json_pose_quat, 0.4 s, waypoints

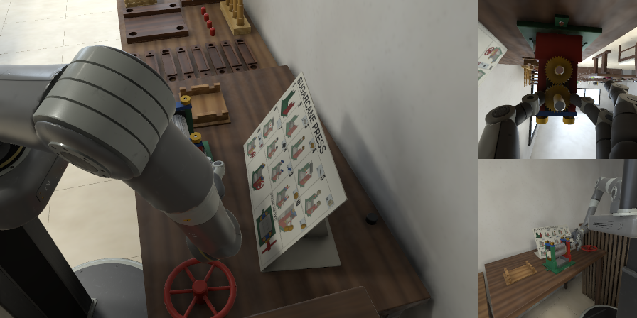R 355 194 149, -36 88 -31, -93 -38 0, 42, tips 0 -34 175, 30 95 176, 0 32 178, -30 94 176. Base. Camera 532 -427 845, -6 68 -73, 100 9 0
{"arm": {"position": [0.355, 0.194, 0.149], "rotation": [0.327, -0.672, 0.451, 0.487], "gripper": 0.042, "thumb": [0.000, -0.034, 0.175], "index": [0.030, 0.095, 0.176], "middle": [0.000, 0.032, 0.178], "ring": [-0.030, 0.094, 0.176]}, "base": [0.000, 0.000, 0.000]}

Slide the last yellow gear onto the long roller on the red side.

{"arm": {"position": [0.354, 0.195, 0.148], "gripper": 0.044, "thumb": [0.000, -0.036, 0.175], "middle": [0.000, 0.033, 0.178]}}
